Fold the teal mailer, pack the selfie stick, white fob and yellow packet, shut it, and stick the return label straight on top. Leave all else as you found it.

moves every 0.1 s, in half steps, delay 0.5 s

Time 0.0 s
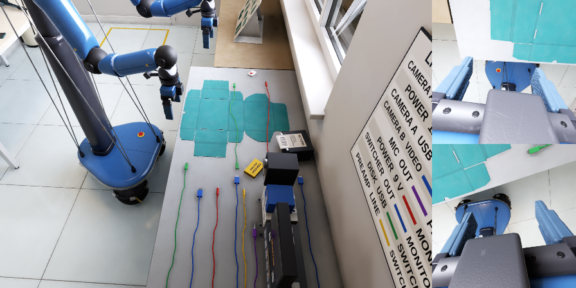C549 R458691456500600500482500402094e386654483 L491682569500600500482500402094e418648590

hold
B502499498
B505498494
B511495488
B516493482
B521491477
B525489473
B528487469
B530486466
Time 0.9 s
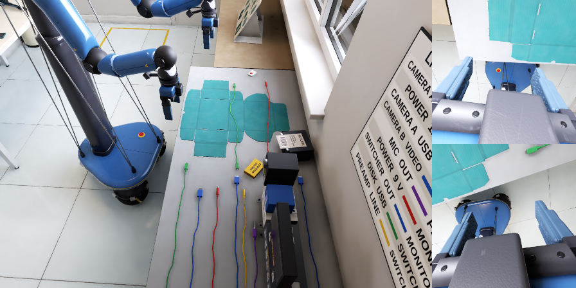C549 R458691453500600500480500402094e387654481 L493682566500600500480500402094e420648587

B531486465
B531486465
B531486465
B529486467
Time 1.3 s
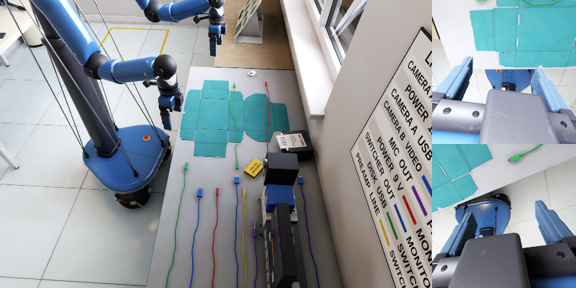C549 R459691440500600500474500404094e390654474 L502682550500600500474500404094e429648578

B527487469
B524489473
B520491477
B516493482
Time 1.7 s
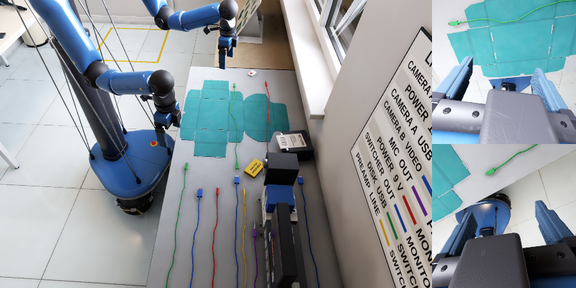C549 R459691419500600500463500407094e393654461 L513682523500600500463500407094e443648560

B511496488
B505498494
hold
hold
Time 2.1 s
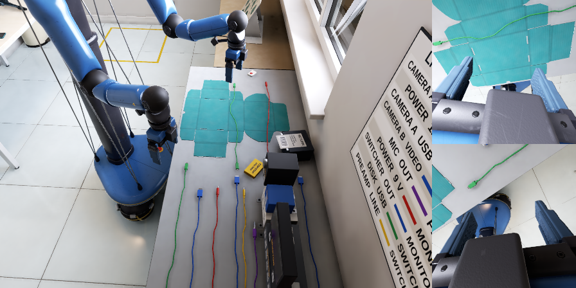C549 R456691399500600500454500411094e395654447 L521683498500600500454500411094e456648539

hold
hold
hold
hold
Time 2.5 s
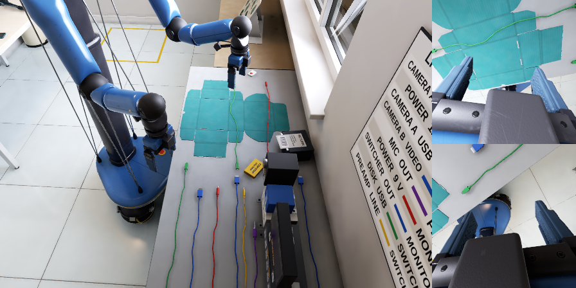C549 R456691395500600500452500412094e396654444 L522683492500600500452500412094e458648535

R500504500 L500504500
R499514502e500516500 L499514502e500516500
R499528502e500532500 L499530502e500532500
R500542500e500542500 L499542502e500542500
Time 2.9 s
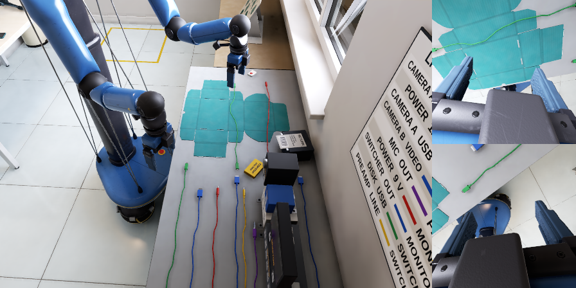C549 R455691396500600500452500412094e395654444 L521682493500600500452500412094e458648535

R501552498e499542502 L500550500e497544501
R500550500e497542501 L501550498e497542501
R500542500e499540502 L501542498e500540500
R499536502e500540500 L500536500e500540500
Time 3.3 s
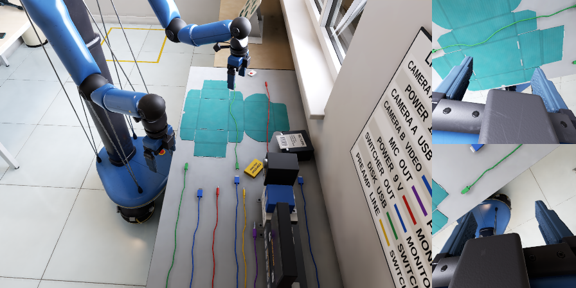C549 R455694396500600500452500412094e395655444 L522685493500600500452500412094e458650535

R499538502e500540500 L499538502e500540500
R500538500e500540500 L500536500e500540500
R500540500e500540500 L500538500e500540500
R500538500e500540500 L500538500e500540500
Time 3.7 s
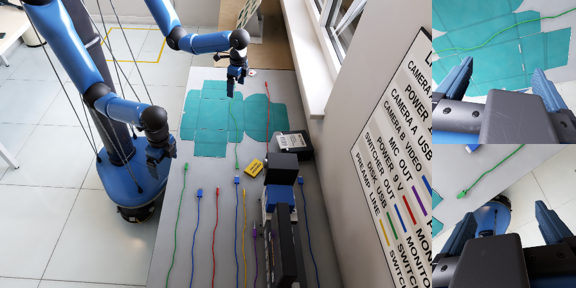C549 R455706395500600500452500412094e395667444 L522697493500600500452500412094e458661535

R498532499e501540498 L500534500e501540498
R498518499e502532496 L500520500e504532497
R500506500
hold
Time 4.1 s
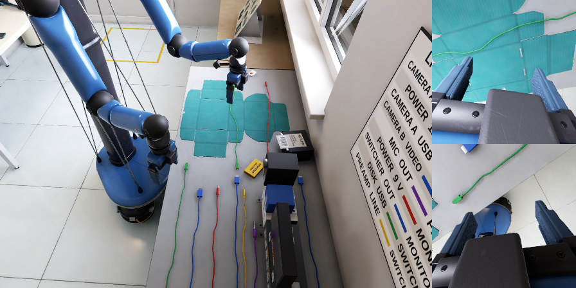C549 R455713396500600500452500412094e395673444 L522704493500600500452500412094e458668535

hold
hold
hold
R500502525496486495497 L490508506500506500500
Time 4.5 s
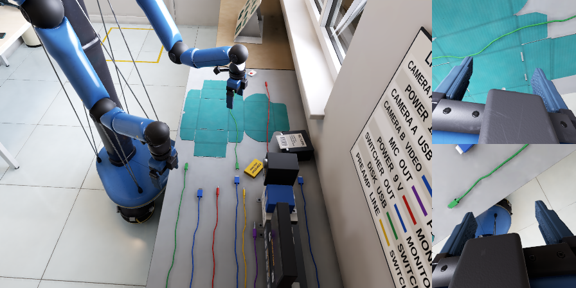C549 R455719395500600500452500412094e395682444 L522710493500600500452500412094e458676535

R501504553491470491491 L480516512500512500500
R502504576487456486500 L469524519500520500500
R505502591484448484486 L460530524501526498500
R504504600484444484500 L452534529499530497500
R504506600485444482490 L449536531499532497500
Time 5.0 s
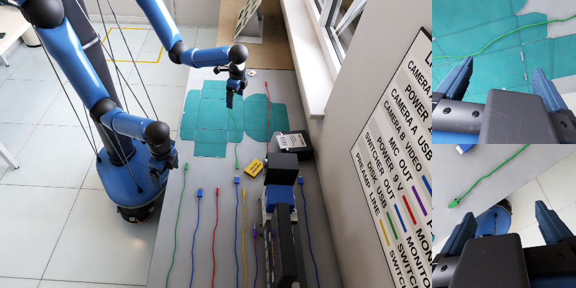C549 R455719396500600500453500412094e394683445 L522710493500600500452500412094e457677535

R504506598485444482500 L446536532501534498500
R505506599485442482495 L446532532501534498500
R506504601485442482500 L445528534500534500500
R505504603485444482494 L444526536500534500500
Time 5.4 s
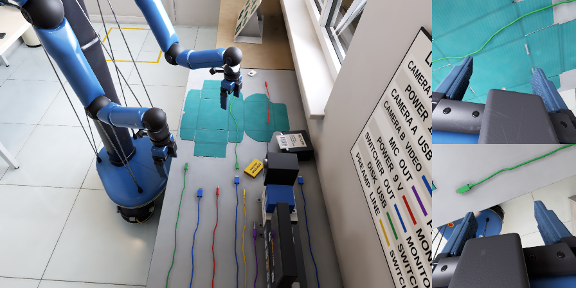C549 R456720411510599492481494402085e385687455 L515715497500600500440501420094e452680539

R505504603486444483500 L443524537501534498500
R505504603486442483495 L443520537503536499500
R505504603485442482500 L443516537503536499500
R504504605485444482494 L441514536501534498500
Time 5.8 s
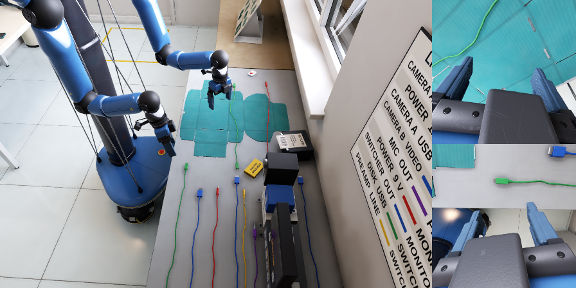C549 R457721433528595488523481404070e369689465 L504723503502600500422502437094e439686547

R504504605485444482500 L440510538501534498500
R503506607485442482495 L442506539501536498500
R503506607486442483500 L448504537503534499500
R503504602486446483497 L453502531503528499500
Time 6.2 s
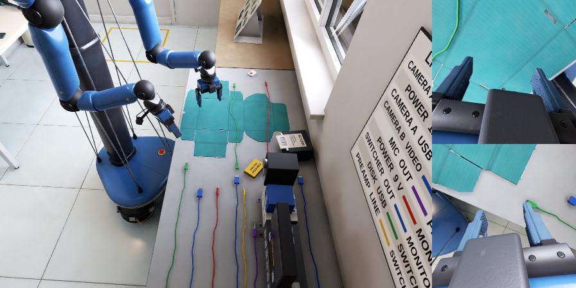C549 R458721456544590492557466426059e355688467 L491728512503600500408503461094e426689556

R502504583489454487500 L464500524500522500500
R502504563491466491500 L474500518500516500500
R502502533496482495500 L488500509
R501500510 L496500503
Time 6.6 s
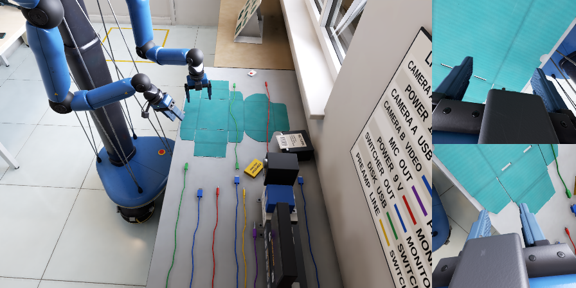C549 R459722479556582503577449461048e348687462 L478730520505600500401505487094e412689566

hold
hold
R500520500 L500520500
R500540500 L503542499
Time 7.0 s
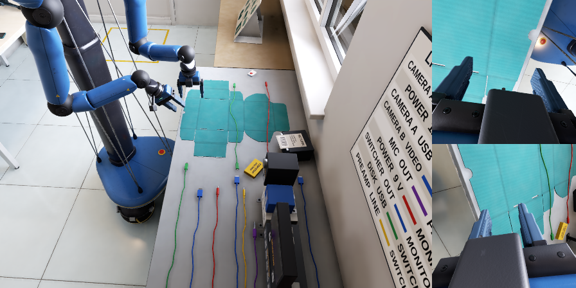C549 R459723497561577516579439494045e349687458 L470731526505600500400505505094e404687572

R500558500 L504558500
R501568498 L504564500
R501560498 L503556499
R500542500 L503540499
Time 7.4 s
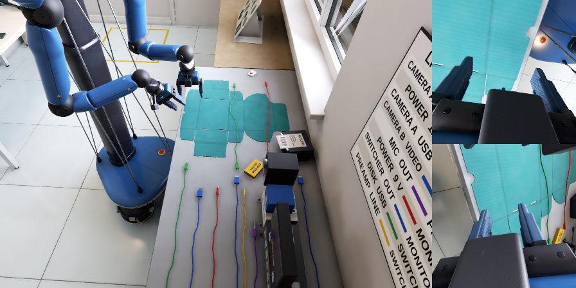C549 R459723498561577517579439496045e350687458 L470731526505600500400505505094e403687572

R500520500 L504522500
R500506500 L507508499499500502500
L507514499501500503500
L507518499501500503500
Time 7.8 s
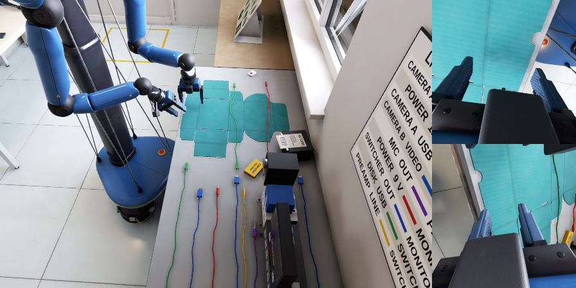C549 R459735498561577517579439496045e349687458 L470742526505600500400505505094e403687573

R502500501 L504520500501500503494
R503500499502500501500
hold
R504502500500500500500
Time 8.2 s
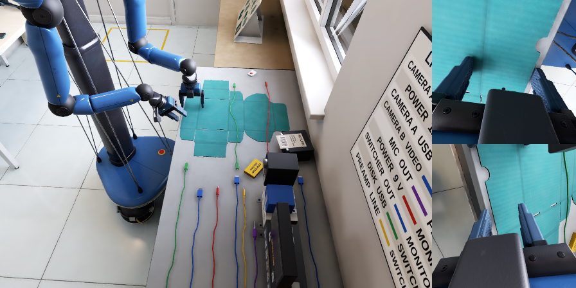C549 R459741498561577517579438496045e350687459 L471748526503600500400503505094e404687572

hold
hold
L502520501500500504493
L503514499500500516500
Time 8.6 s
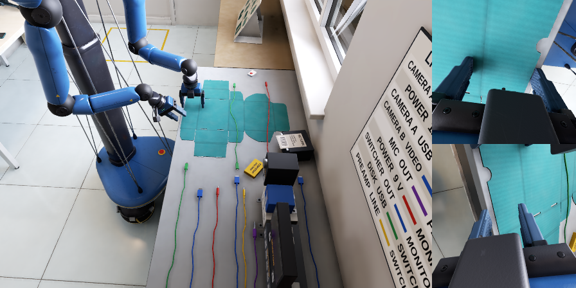C549 R459741499561577518579438495045e350687459 L471748526503600500400503505093e404687571

L504508500502500530490
L504506500503500536500
R508502498 L504506500501500535500
R529508497 L504510502502500526500
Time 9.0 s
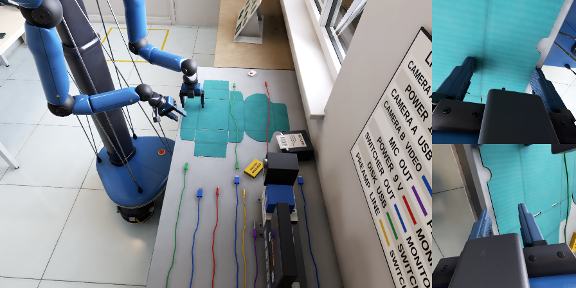C549 R459741499562577517579438495045e350687459 L471748526503600500400503505091e404687571

R548514499 L502514501
R538510498
R514504499
hold
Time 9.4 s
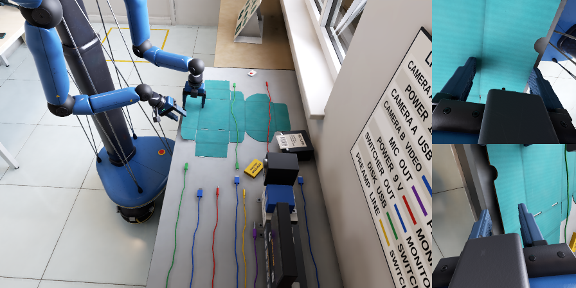C549 R459741498562577518579438495045e350687459 L472745526484599501401484505084e412689565

hold
R504502500
hold
R506504501
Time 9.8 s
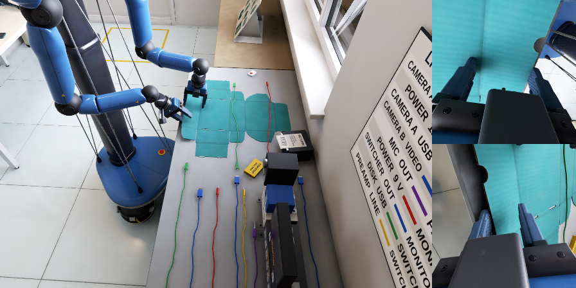C549 R465742498561577518579438495045e355688461 L472745526481598501402481505084e414689564

R508504502
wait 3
R507500499 L496516503500502509508
R512494500500500500491 L495514502
R519478499501500503500 L492514502
R530462498502500505485
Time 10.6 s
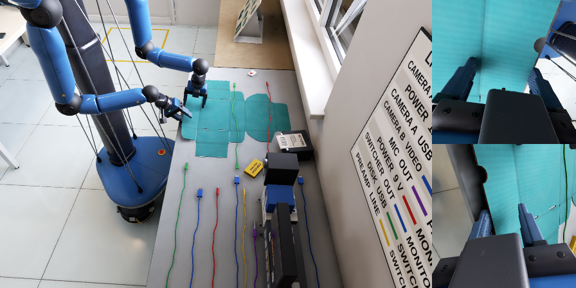C549 R466742498561577517579439495045e356688462 L472745526482598501402482505084e414689564

R544448499503500506500 L492516502
R548460499501500510496 L494516503501502507500
R554484497500500516500
R551510498501500523500
R541526500502500533500
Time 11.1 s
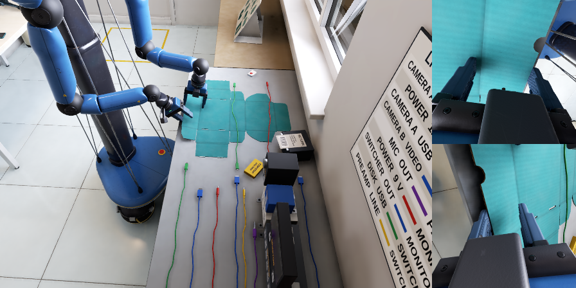C549 R467742498560578517580440496044e357688462 L472745526481598501402481505083e413689564

R528540499502500542496
R517542498502500547500
R507540499503502549497
R498538499501502539500
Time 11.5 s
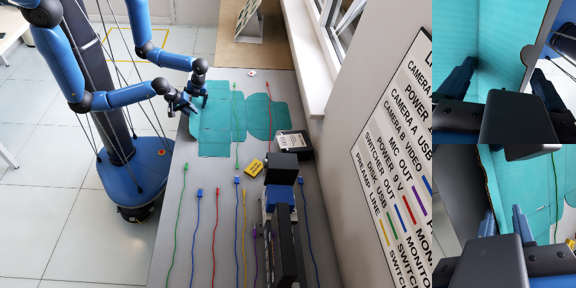C549 R475734497553583518585447496028e368689466 L472745526482598500402482505091e413689564

R493534501502500526478
R496520500
hold
R493512501
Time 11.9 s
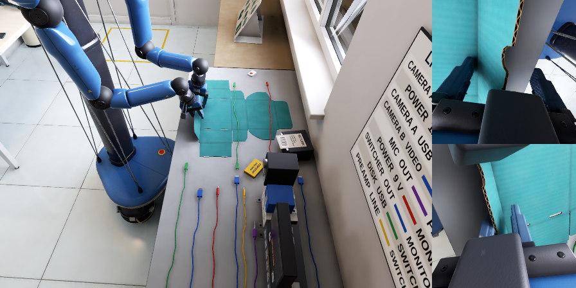C549 R481741497526594520596474495024e387687470 L472745526482598500402482505091e413689564

L494512503
R494514499 L494498511
R494516499 L501482523502500505500
L529476548501498494500
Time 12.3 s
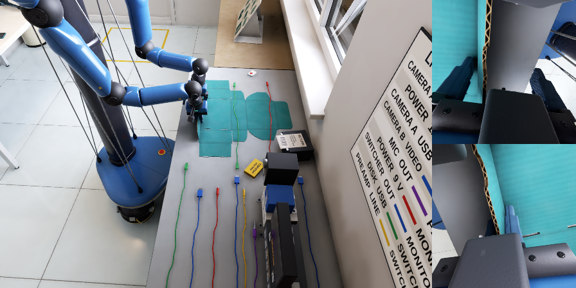C549 R481746497508597521600493495008e398684471 L472745526482598500402482505091e413689564

L561476568500500479500
L576484578499500472500
L581488581498498470500
L571492578501488478500
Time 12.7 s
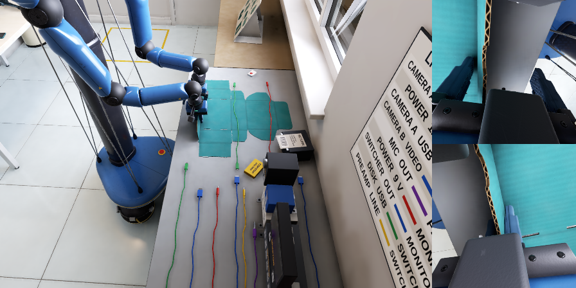C549 R481746497508597521600492496008e398684471 L472744526481598501402481506092e413689564

L557496570500476487500
L544498549498460495500
L536498531498446499500
L532498517500442500500
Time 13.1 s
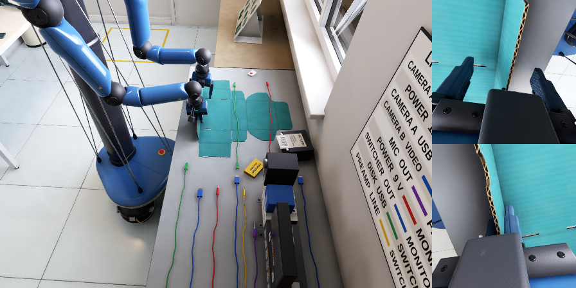C549 R481746497508597521600492496008e398684471 L484740542496600499400496505092e410689563

L528498506500440500500
L521498495498438499500
L512498486496440500500
L500500475496440500500
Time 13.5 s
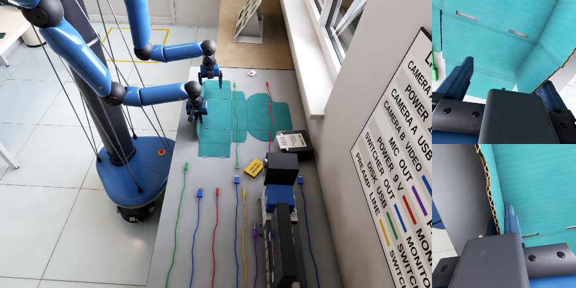C549 R481746497508598520600493495008e398684471 L495739554505600499401504487092e413689561

L489502466497440501500
L477502467497440501500
L467502473497440501500
L459502475497440501500
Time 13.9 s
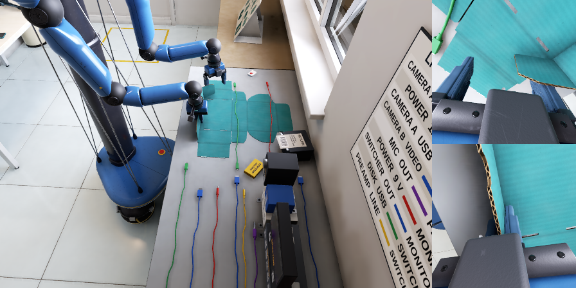C549 R481746497508598520600493494008e398684471 L500739556505600500417504444092e418689561

L454504475497442501500
L455504478497454501500
L459502482497472501500
L474502488499488502500
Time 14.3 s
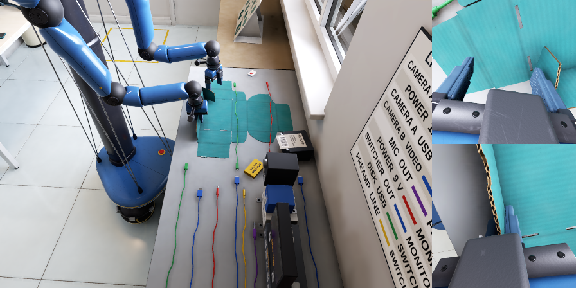C549 R481746497509598520600492494008e398684471 L498739550505600499450502413091e417689561

L489502494499498502503
hold
hold
hold
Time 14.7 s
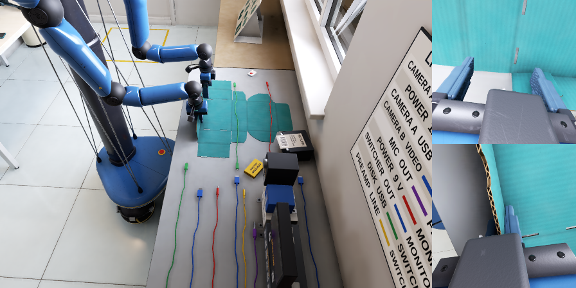C549 R481746497509598520600492495008e398684471 L489739545506600500489500401091e408688563

hold
hold
hold
L504502497
